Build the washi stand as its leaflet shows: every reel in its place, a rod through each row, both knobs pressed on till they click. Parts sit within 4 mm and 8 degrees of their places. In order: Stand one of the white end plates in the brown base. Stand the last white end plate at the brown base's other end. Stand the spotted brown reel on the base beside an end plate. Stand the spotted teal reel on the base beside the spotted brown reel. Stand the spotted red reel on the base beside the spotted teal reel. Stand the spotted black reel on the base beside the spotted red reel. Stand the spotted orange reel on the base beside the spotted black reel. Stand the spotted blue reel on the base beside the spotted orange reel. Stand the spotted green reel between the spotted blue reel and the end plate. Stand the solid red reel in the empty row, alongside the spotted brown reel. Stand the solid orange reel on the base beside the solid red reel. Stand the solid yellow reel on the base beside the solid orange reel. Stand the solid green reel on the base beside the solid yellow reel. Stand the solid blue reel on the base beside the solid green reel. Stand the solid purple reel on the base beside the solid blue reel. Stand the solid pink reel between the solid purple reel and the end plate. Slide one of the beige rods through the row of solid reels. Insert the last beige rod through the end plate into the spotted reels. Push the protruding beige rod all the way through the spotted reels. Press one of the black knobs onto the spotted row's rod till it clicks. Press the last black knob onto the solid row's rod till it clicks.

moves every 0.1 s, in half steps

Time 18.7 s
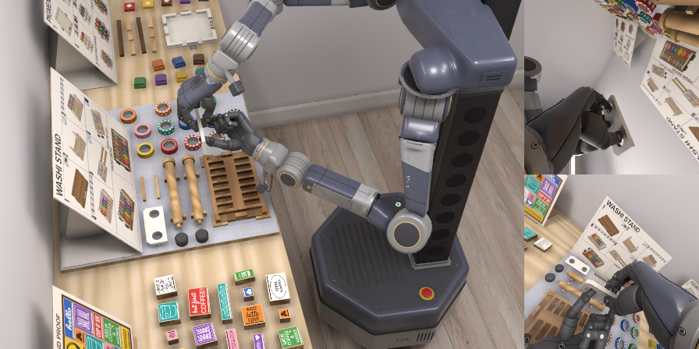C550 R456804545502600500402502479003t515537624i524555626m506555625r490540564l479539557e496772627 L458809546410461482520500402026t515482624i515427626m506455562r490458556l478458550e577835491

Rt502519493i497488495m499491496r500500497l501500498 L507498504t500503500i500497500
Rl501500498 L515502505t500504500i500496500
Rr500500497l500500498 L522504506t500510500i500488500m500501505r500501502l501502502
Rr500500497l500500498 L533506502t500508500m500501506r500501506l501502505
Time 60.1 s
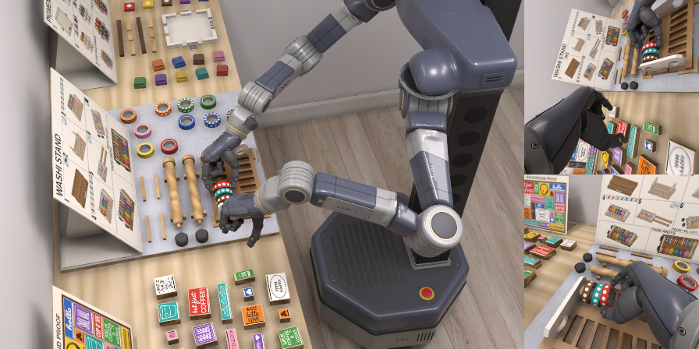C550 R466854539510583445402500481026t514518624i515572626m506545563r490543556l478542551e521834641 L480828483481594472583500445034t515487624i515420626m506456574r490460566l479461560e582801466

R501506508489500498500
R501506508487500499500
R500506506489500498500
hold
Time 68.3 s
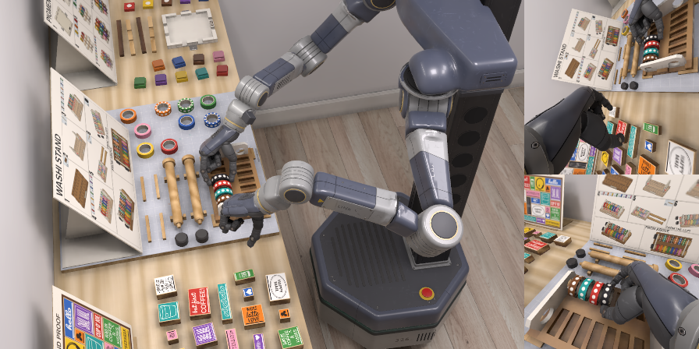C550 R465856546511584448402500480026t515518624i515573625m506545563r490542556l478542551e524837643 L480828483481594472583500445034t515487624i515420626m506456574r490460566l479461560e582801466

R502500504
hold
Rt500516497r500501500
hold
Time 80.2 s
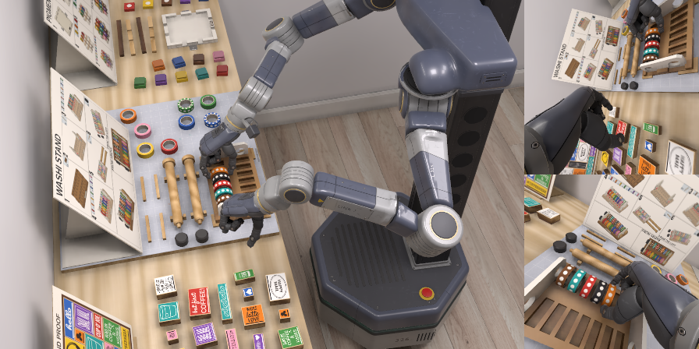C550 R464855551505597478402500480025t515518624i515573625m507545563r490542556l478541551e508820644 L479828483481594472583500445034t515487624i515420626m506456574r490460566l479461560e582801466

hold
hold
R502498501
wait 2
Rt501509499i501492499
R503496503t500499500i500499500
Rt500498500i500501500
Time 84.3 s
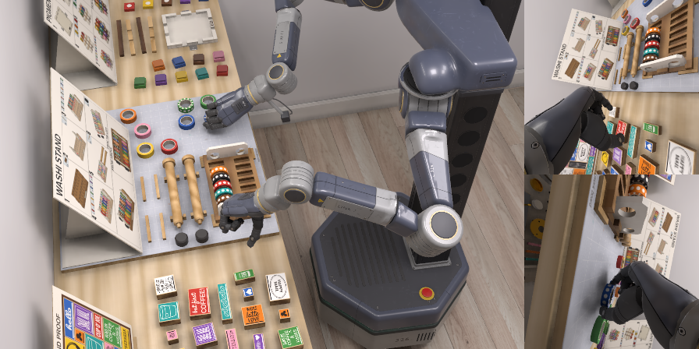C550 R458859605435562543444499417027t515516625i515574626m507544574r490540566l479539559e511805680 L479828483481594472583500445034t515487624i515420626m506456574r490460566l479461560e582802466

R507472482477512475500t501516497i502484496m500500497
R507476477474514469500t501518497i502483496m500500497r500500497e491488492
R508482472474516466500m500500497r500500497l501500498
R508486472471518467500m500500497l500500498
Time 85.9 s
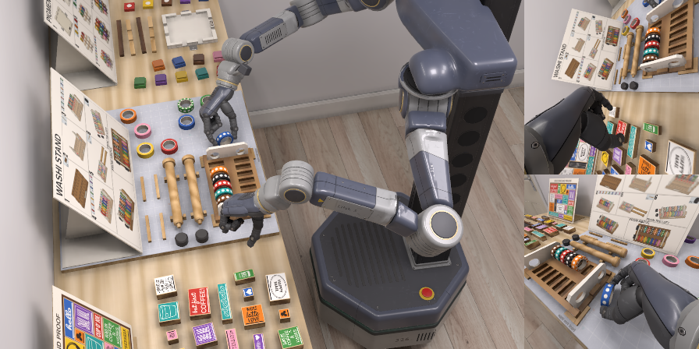C550 R466857583526580446411499455026t515517624i515572625m507545563r490543556l478542551e527825681 L479828483481594472583500445034t515487624i515420626m506456574r490460566l479461560e582802466

hold
hold
hold
R503498500503500503500t501509499i501492499
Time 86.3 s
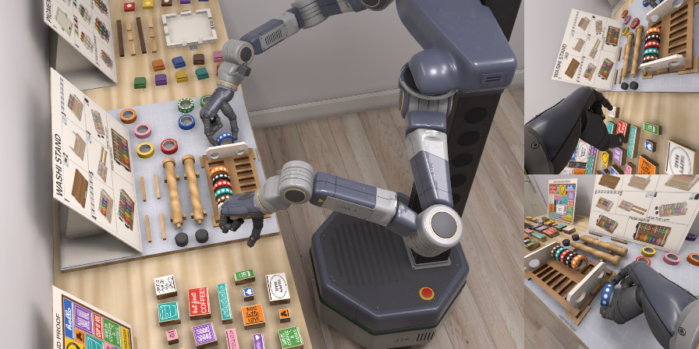C550 R466858583527580446410500456026t515517624i515572625m507545563r490543556l478542550e528826681 L480828483481594472583500445034t515487624i515420626m506456574r490460566l479461560e582802466

R504498501505500504500t501500500i500499500
R504498501507500504500t500498500i500501500
R503498500513500506500t500497500i500502500
R504498495525500511500t499497500i500504500
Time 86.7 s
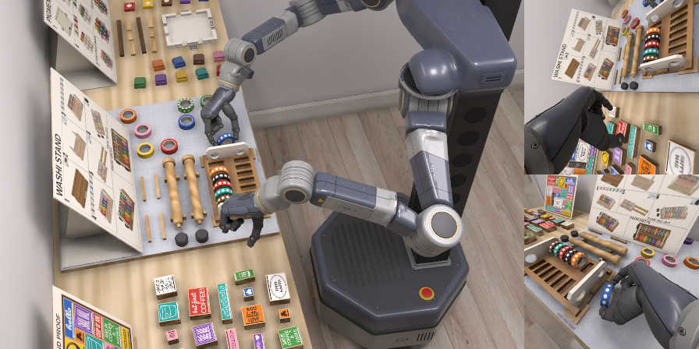C550 R466858583523585453410500456030t515514625i515575626m507545563r490543556l478542550e526824681 L480828483481594472583500445034t515487624i515420626m506456574r490460566l479461560e582802466

R505496494535500517500t500495500i500508500m500499503r500499502l500499501
R505496494538500520500t500497500m500500506r500497503l501498505
R505496494538500520500i500504500m500500506r500499505l500499504
R504496495529500515500m500500506r500499503l501499506e463472479
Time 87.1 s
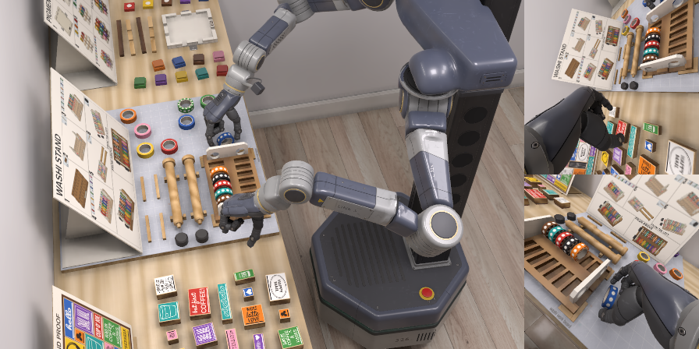C550 R467857582510597479411500455037t515511625i515582626m507544569r490541560l478540555e518818677 L480828483481594472583500445034t515487624i515420626m506456574r490460566l479461560e582802466

R503498497516500509500t500501500m500499505r500500502
R503498500507500504500m500499504r500500502l501499504
Rr500500502
Rr500500502
Rr500500502
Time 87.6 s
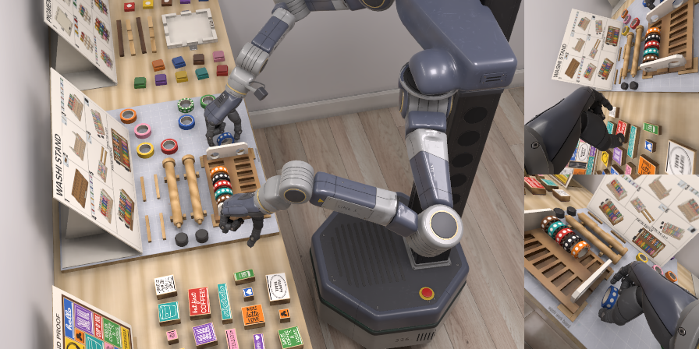C550 R467857582508598484411500455036t515512625i515582626m507543574r490541564l479539559e515815676 L480828483481594472583500445034t515487624i515420626m506456574r490460566l479461560e582802466

Rr500500502
Rr500500502
R502500501
hold
Rt500504500i500496500
R502500507502500501500t500505500i500495500
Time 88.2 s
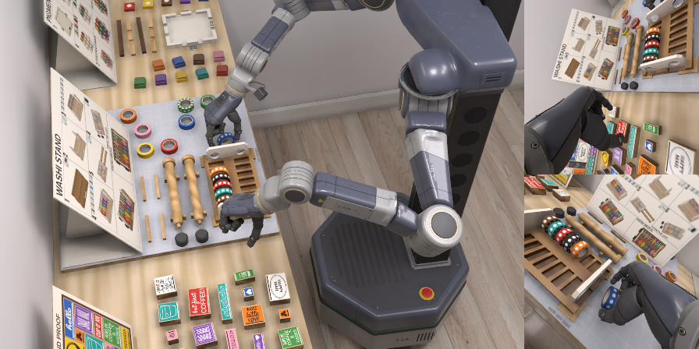C550 R467857582508598484411500455035t515513625i515581626m507543574r490541565l479539559e515816676 L480828483481594472583500445034t515487624i515420626m506456574r490460566l479461560e582802466

R502500510i500495500
R503498508t500504500i500495500
R503496503t500504500i500495500
R503482500500502503500t500504500i500494500
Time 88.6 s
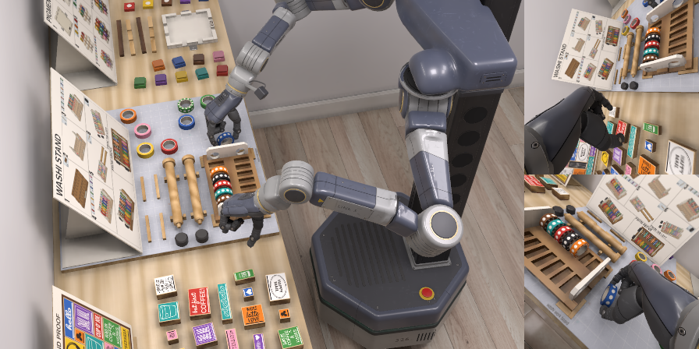C550 R467857583507599485410500455027t515517625i515575626m507543574r490541565l479539559e515816676 L480828483481594472583500445034t515487624i515420626m506456574r490460566l479461560e582802466

R504460495501504508500t500505499i500495499
R506428481499512526500t501511498i501489498m500500497r500500498l500500498
R504408461500522540500t501516497i502485497r500500497e467484456
R496424428507530532500i502485497m500500497l501500497e438470401
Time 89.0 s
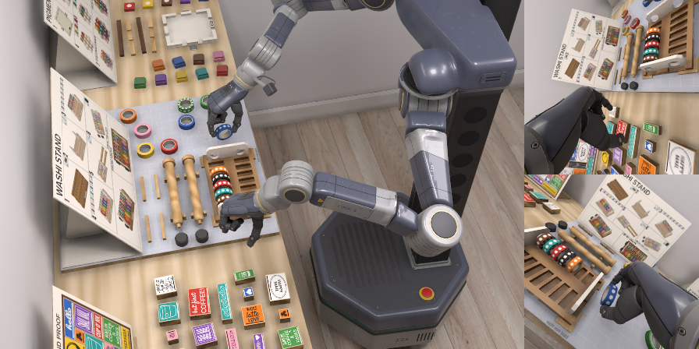C550 R467843578488598485408484464025t515518624i515574625m507543571r490541564l479539558e511813672 L480828483481594471583500445034t515487624i515420626m506456574r490460566l479461560e582801466

R487458399515534513500t501517497i502483496m500500497r500500497e428462351
R484512399520524489500m500500497r500500497l501501498e451470349
R486560419520512467500m500500497l500500498e480484377
R490566454514506472500m500500497r500500497l500500498e496498425
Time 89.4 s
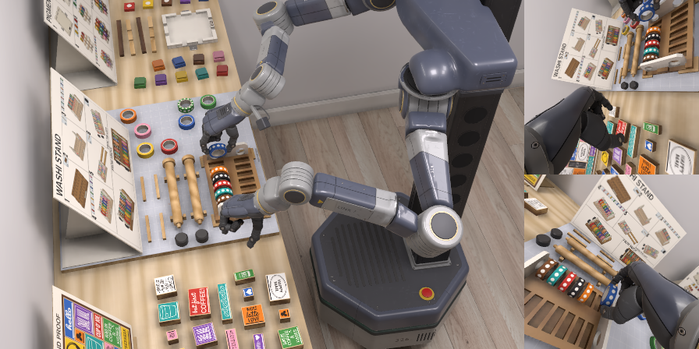C550 R463845558493600501402494479025t515518624i515573625m507543568r490541560l479540555e501807642 L479828483481594472583500445034t515487624i515420626m506456574r490460566l479461560e582801466

R497548485506502487500
R501526498m500500497r500501497l500501498
hold
hold
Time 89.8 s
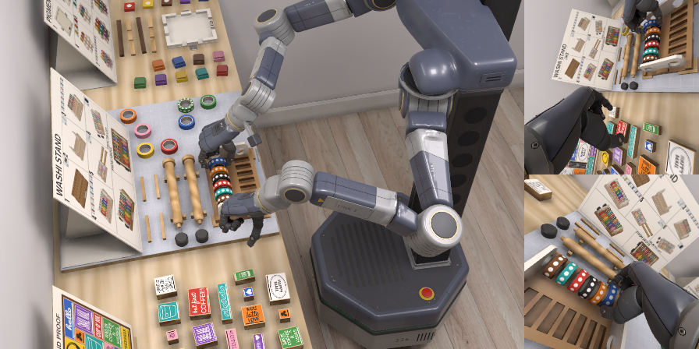C550 R463852556499600504402500480025t515518624i515573625m507543565r490541557l479540553e501808638 L480828484481594471583500445034t515487624i515420626m506456574r490460566l479461560e582801466

Rm500501498r499501499l500501498
hold
hold
R500504506497500500500
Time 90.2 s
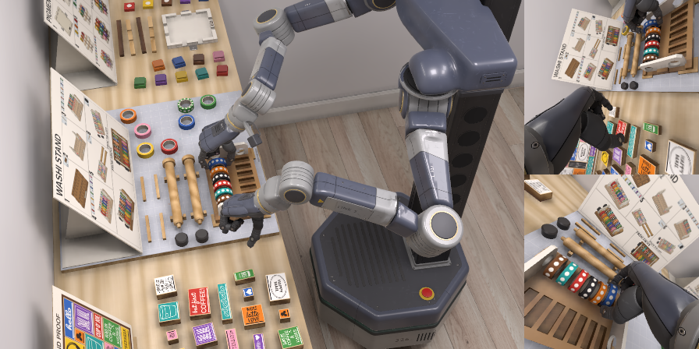C550 R463852556499600504402500480025t515518624i515573625m507544563r490542556l478541551e501808638 L480828483481594472583500445034t515487624i515420626m506456574r490460566l479461560e582801466

R500508506
R502506504
R500504503
R500502500
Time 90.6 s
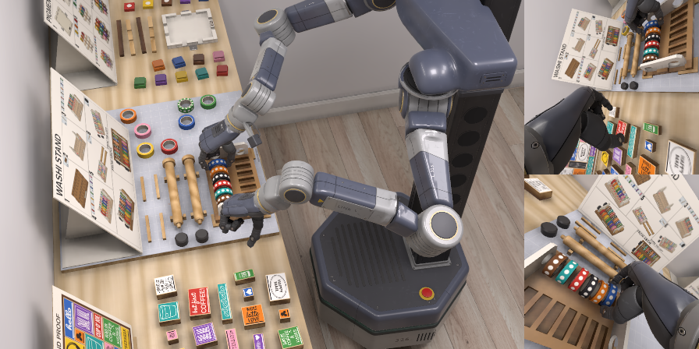C550 R463853556499600503402500480025t515518624i515573625m507544563r490542556l478541551e502810639 L480828483481594472583500445034t515487624i515420626m506456574r490460566l479461560e582801466

R503502497
R503502500496500499500
R502502504493500499500
R501504508490500499500
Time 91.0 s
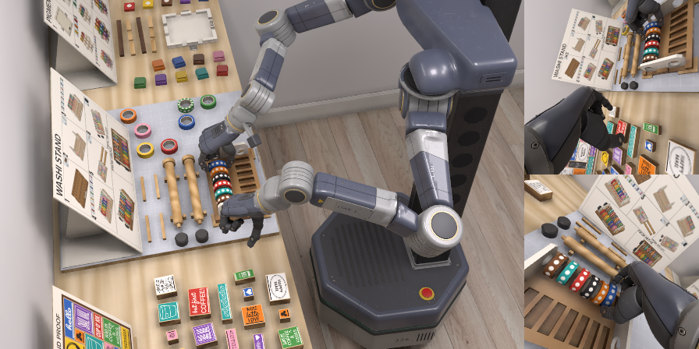C550 R463854556500600500402500480025t515518624i515573625m507544563r490542556l478541551e502811640 L480828483481594472583500445034t515487624i515420626m506456574r490460566l479461560e582801466

R501506508487500497500
R499506507487500497500
R500504506489500498500
hold
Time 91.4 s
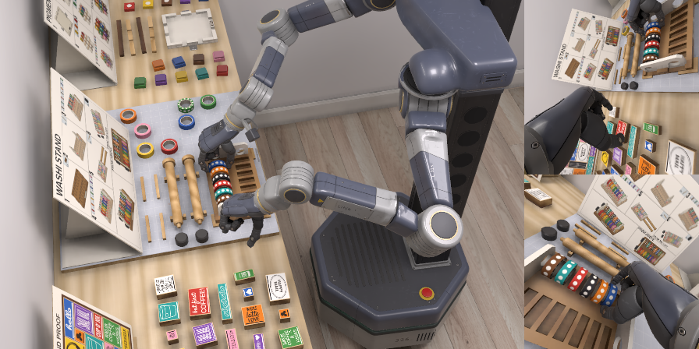C550 R463856557502600491402500480025t515518624i515573625m507544563r490542556l478541551e504814644 L479828483481594472583500445034t515487624i515420626m506456574r490460566l479461560e582801466

hold
hold
hold
hold
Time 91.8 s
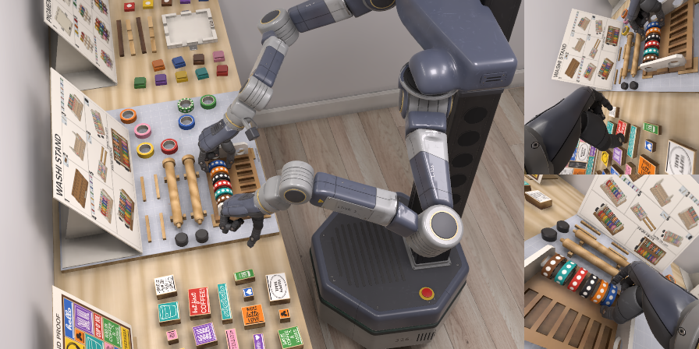C550 R463856557502600491402500480025t515518624i515573625m507544563r490542556l478541551e504814644 L480828483481594472583500445034t515487624i515420626m506456574r490460566l479461560e582801466

R503498503t501509499i501492499
Rt499500500i500499500
R503496503t500498500i500501500
R503492503t500497500i500502500
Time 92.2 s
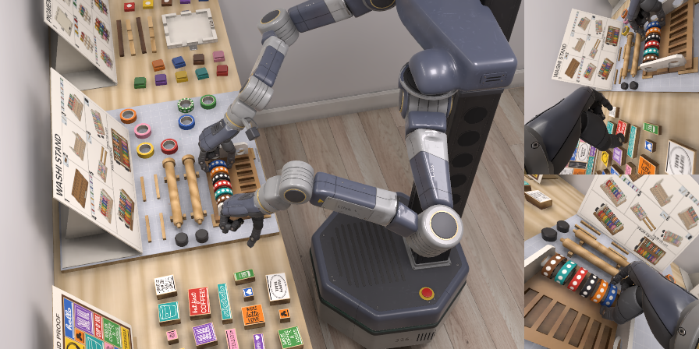C550 R463855557502600491402500480028t514516625i515574625m507544563r490542556l478541551e504814645 L480828483481594472583500445034t515487624i515420626m506456574r490460566l479461560e582801466

R502482504t500497500i500504500
R498470509503496503500t500493500i500509500m500499503r500500502l500499501e489480504
R491452529512486508500i500509500m500499506r500500504l501497503e484466518
R483440554522478514500i500506500m500499508r500499503l501498505e484460537
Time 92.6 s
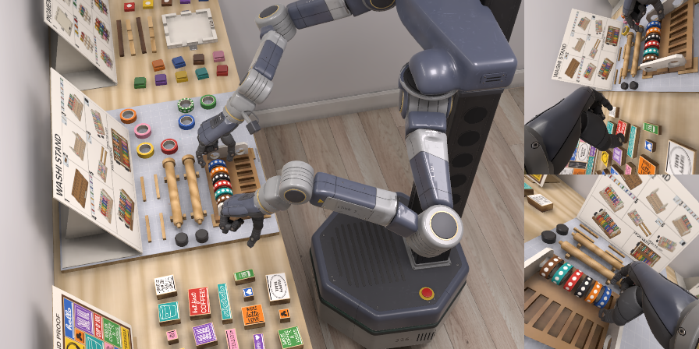C550 R462849560499600495403498476038t514510625i515583626m507543566r490542558l478540552e502810647 L480828483481594472583500445034t515487624i515420626m506456574r490460566l479461560e582801466

R473450580528470519500m500500506r500498506e491464559
R466468597530466521500m500500505r500499505e501468578
R462482608530466521500r500499505l500500502e512474587
R462494610530468521500m500500502r500500502l500500502e519474588
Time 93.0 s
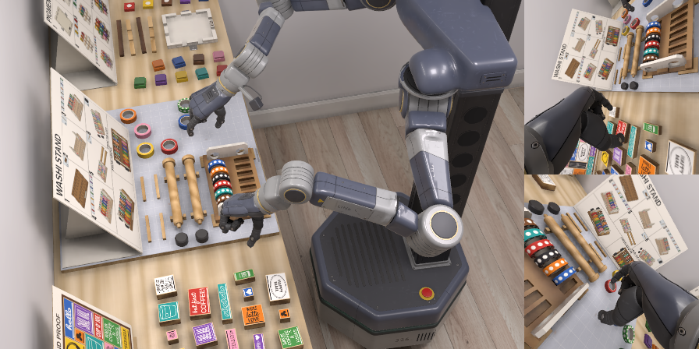C550 R454841581482597515413492452040t515509624i515585626m507543573r490540564l479539556e502803663 L479828483481594472583500445034t515487624i515420626m506456574r490460566l479461560e582801466

R461502609531468519500r500500502
R461504609531468519500m500501501r500500501l500500502
R465518607530466521500e544488581
R466534603530466521500e545488571
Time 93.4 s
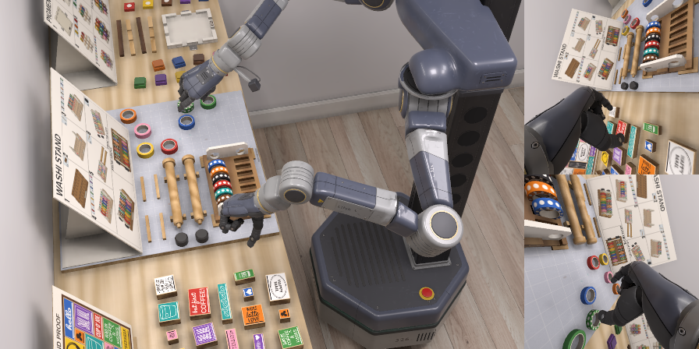C550 R444843605462588530429493430041t515508624i515585626m507544574r490540566l478539559e510799682 L480828483481594472583500445034t515487624i515420626m506456574r490460566l479461560e582801466

R472554587528470519500e541498554
R479564567525474517500
R488554538515484510500
R497536516506494505500
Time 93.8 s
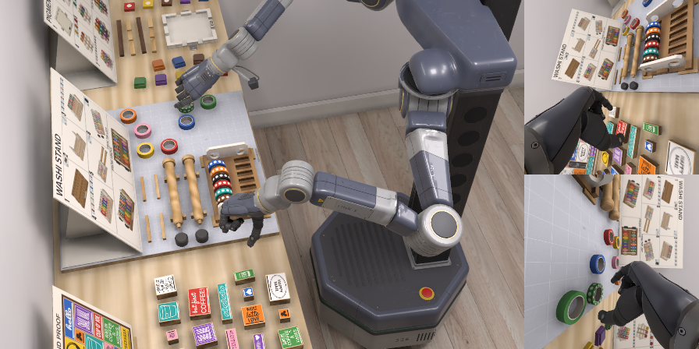C550 R438854620446576536444500417041t514508624i515585626m507544574r490540566l478539559e518800691 L479828484481594472583500445034t515487624i515420626m506456574r490460566l479461560e582802466

R502518504
hold
R502498501500500500500
hold
hold
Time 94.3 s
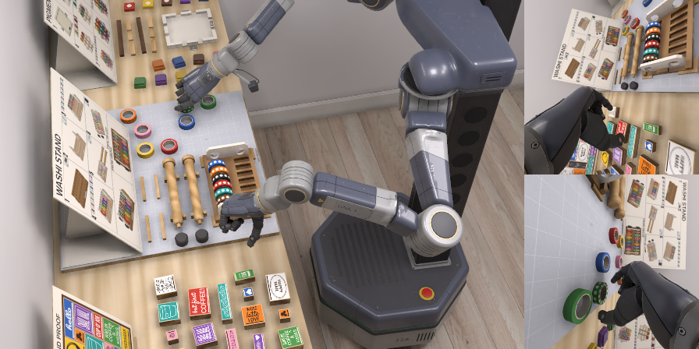C550 R438857620445575536445500417041t514508624i515585626m507544574r490540566l478539559e518802691 L480828483481594472583500445034t515487624i515420626m506456574r490460566l479461560e582802466

hold
R500510500t501504500i500495500
R500520500
R500522500i500495500
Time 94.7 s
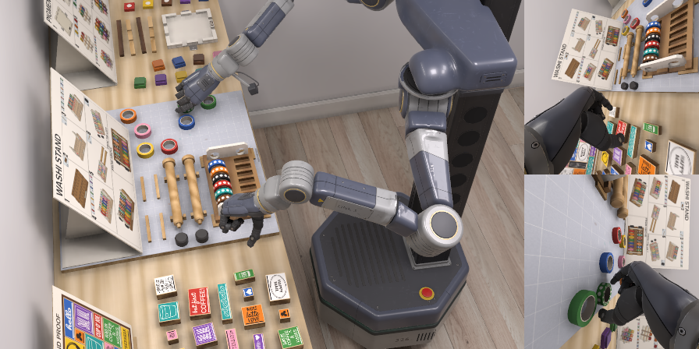C550 R438860620445575536445500417036t515512624i515580626m507544574r490540566l478539559e519803690 L479828483481594472583500445034t515487624i515420626m506456574r490460566l479461560e582802466

R498518499t500504500i500495500
Ri500495500
Rt500504500i500495500
Rt500504500i500495500
R502498501498500499500t500504500i500494500
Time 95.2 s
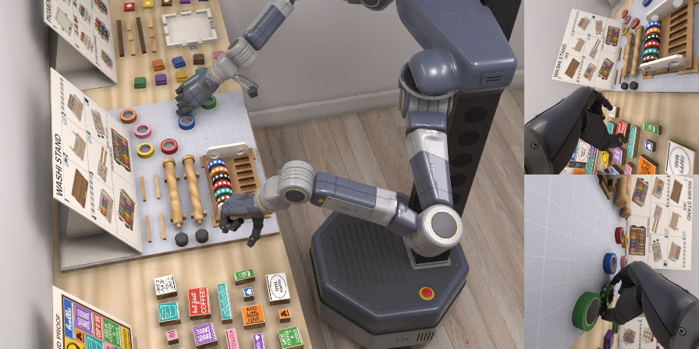C550 R437861620445575536445500417030t514515625i515575626m507544574r490540566l478539559e519805689 L480828483481594472583500445034t515487624i515420626m506456574r490460566l479461560e582802466

R503486500497500497500t500505500i500494500
R504472495493504496500t501501500i501498500
R510462482479510487500t501507499i501493499m500500499r500500499e490476502
R518460468464516477500t501514498i501487497m500500497r500500497l501501498
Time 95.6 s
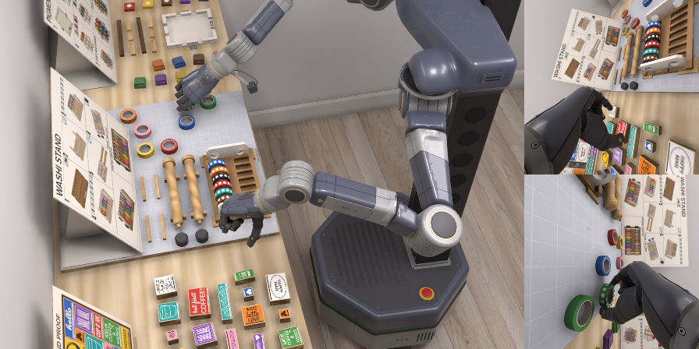C550 R439857618451581532442496419027t515516625i515573626m507544574r490540566l478539559e518802690 L479828483481594472583500445034t515487624i515420626m506456574r490460566l479461560e582802466

R523464459457520470500t501517497i502484496
R524474457452522467500m500500497r500500497l501501497
R524484457449522467500t501518497i502483496m500500497r500500497
R524492457449522467500m500500497r500500497l500500498e508530491
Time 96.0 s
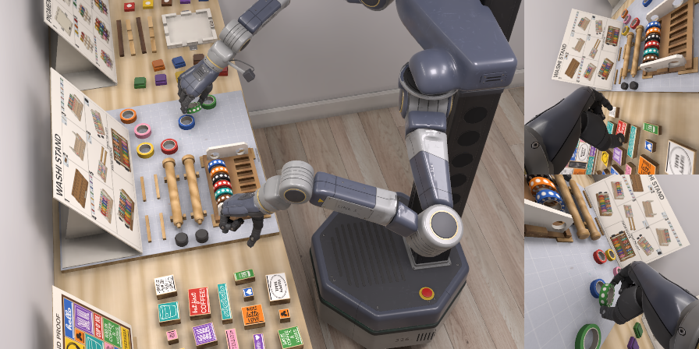C550 R444851607476597505427486433026t515517624i515572625m507544570r490540562l479540556e518804689 L479828483481594472583500445034t515487624i515420626m506456574r490460566l479461560e582801466

R524496457449522467500m500500497r500500497l500500498e511532491
R525498456451524468500e513540488
R527500457451524468500m500500497r500501497l500501498e519546487
R527504457449522467500e523550486
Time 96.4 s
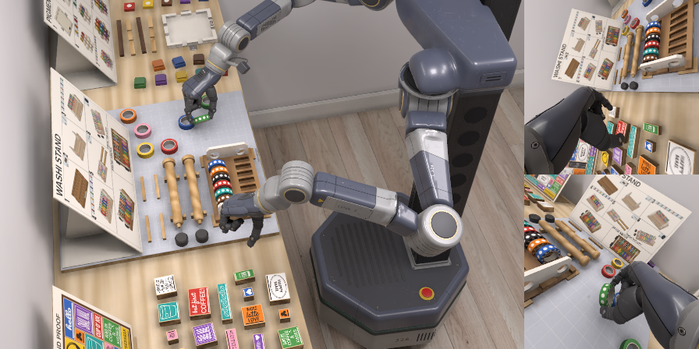C550 R451851596499595470413484453026t515517624i515572625m507544567r490540559l479540554e521812687 L479828483481594472583500445034t515487624i515420626m506456574r490460566l479461560e582801466

R525510459449522467500m500500497r500501498l500501498
R527514457451522468500
R527520460455520469500m500501498r500501498l500501498
R525522466460518473500
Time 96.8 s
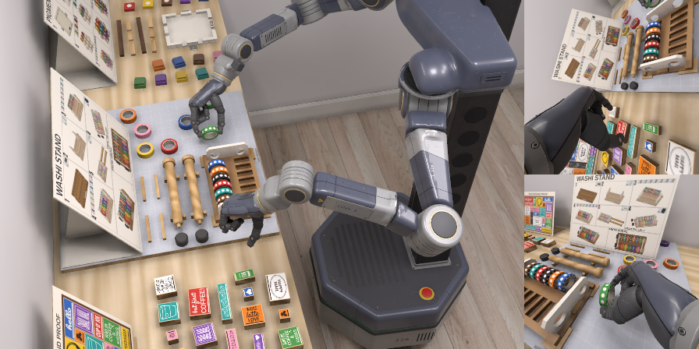C550 R457854585513576437404494473026t515517624i515572625m507544564r490541557l478541552e529825682 L480828483481594472583500445034t515487624i515420626m506456574r490460566l479461560e582801466

R517524478472514481500e527534484
R509522489485508490500r499502499
R505512497
hold
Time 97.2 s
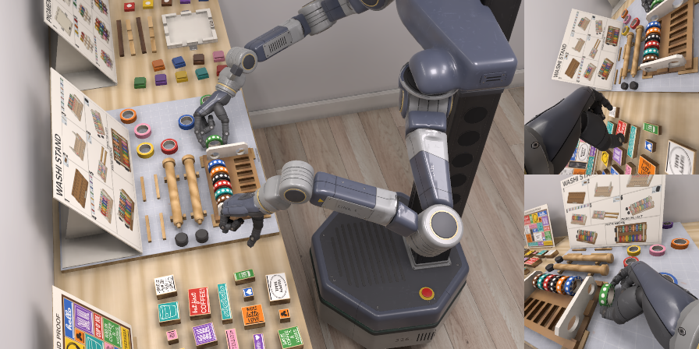C550 R459858581515565426402500480026t515517624i515572625m507545563r490543556l478542551e533831680 L480828483481594472583500445034t515487624i515420626m506456574r490460566l479461560e582801466

hold
R503498500504500501500t501513498i502488498
R504498501507500501500t500505499i500496499
R506498500511498502500t500499500i500501500
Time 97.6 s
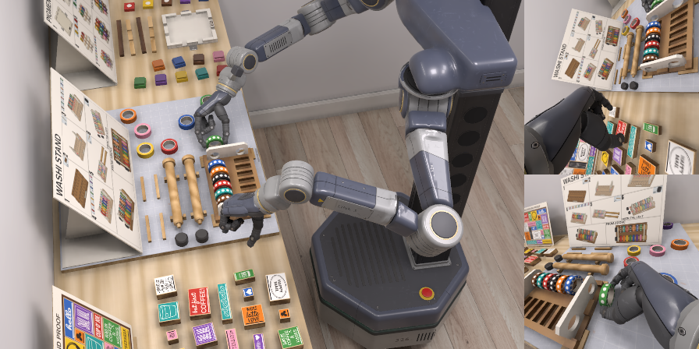C550 R459858581515567428402500480027t515517624i515572625m507545563r489543556l478542551e533830680 L480828483481594472583500445034t515487624i515420626m506456574r490460566l479461560e582801466

R504498498517498504500t500498500i500502500
R503496497530500508500t500497500i500503500
R502494494545500510500t500496500i500504500
R502492491553500512500t500494500i500507500m500499505r500498504l501498503
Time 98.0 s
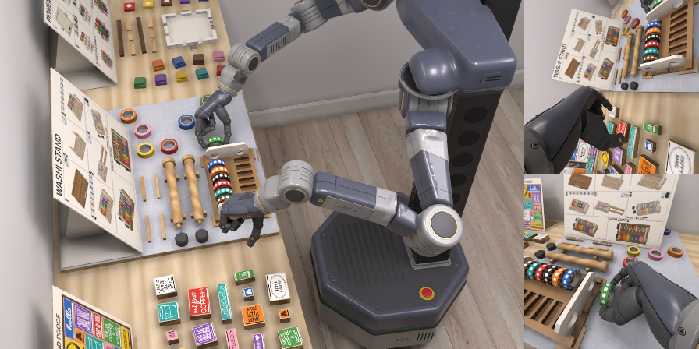C550 R460858581512583445402500479032t514514624i514576625m507545563r489543556l478542551e526826678 L480828483481594471583500445034t515487624i515420626m506456574r490460566l479461560e582801466

R502494491558500513500t500497500m500500506l500499503e425448464
R502496491556500512500t501500500m500500506r500498507l501498506e425444456
R502496491549500511500m499500506r500500504l500499503e437450448
R502496494536500507500r500500502
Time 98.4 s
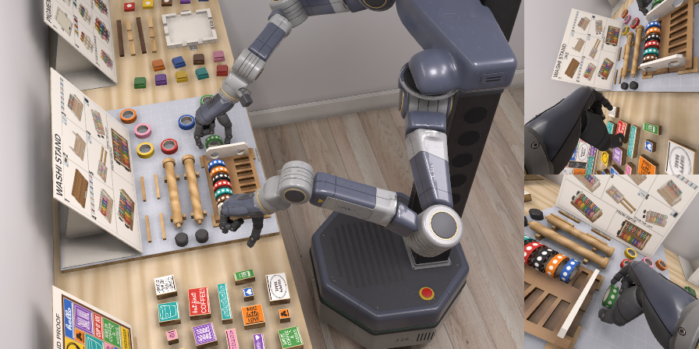C550 R459858580503598483402500480037t515511624i515581625m507544570r490541562l478540556e511815669 L479828483481594472583500445034t515487624i515420626m506456574r490460566l479461560e582801466

R504498498522500506500m500499504r500500502l500500502
hold
R502498501503500500500r500500502
R500498503r500500502l501500501
